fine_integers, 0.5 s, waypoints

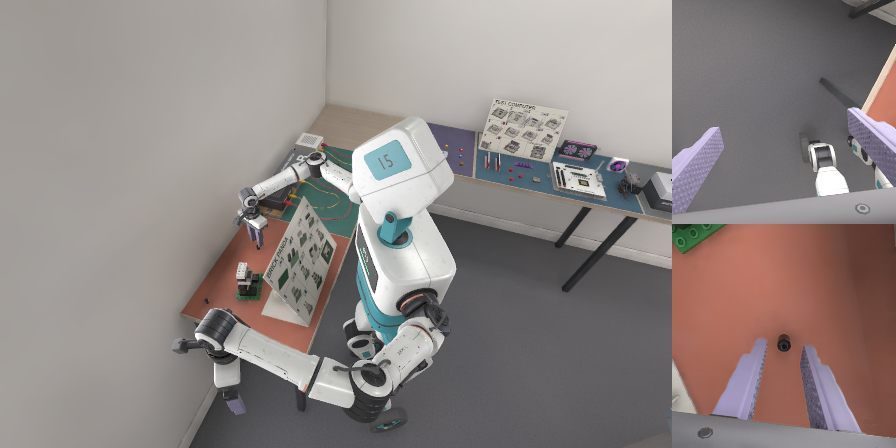R 482 -439 855, 0 0 -100, 63 -78 0, 35. L 532 256 1149, 0 0 -100, 0 -100 0, 128. Base. Camera 400 601 2029, -17 -67 -73, -98 21 4
48215,-43873,85505,29605,10494,-9,3521,53180,25552,114856,31415,7,1,12800,0,0,0

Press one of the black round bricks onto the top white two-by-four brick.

48230,-43961,82160,29585,10500,-27,433,53186,25549,114849,31415,7,-2,12800,-6,-4,-3
